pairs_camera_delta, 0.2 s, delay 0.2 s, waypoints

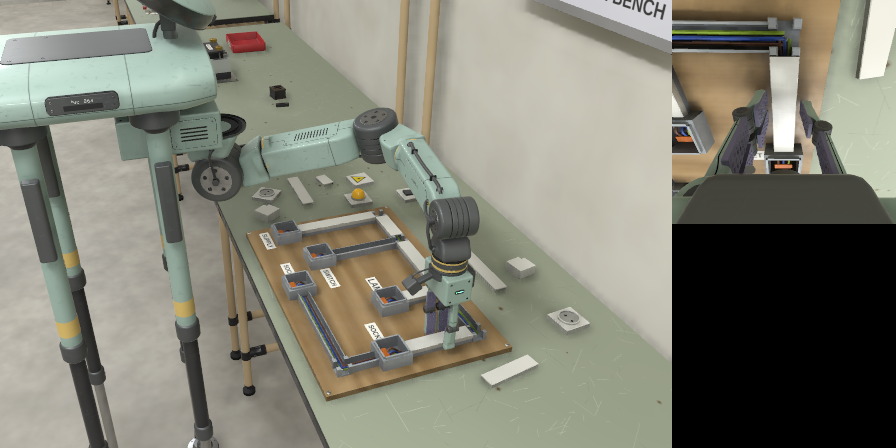R 198 200 1281, 0 86 52, 35 48 -80, 39. Base. Camera 876, 0 -86 -52

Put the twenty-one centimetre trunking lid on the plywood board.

position x=+2 y=-4 z=+0 rotation rx=+0.0 ry=+0.1 rz=+0.7 | base forward=+0 left=+0 turn_left=+0.0
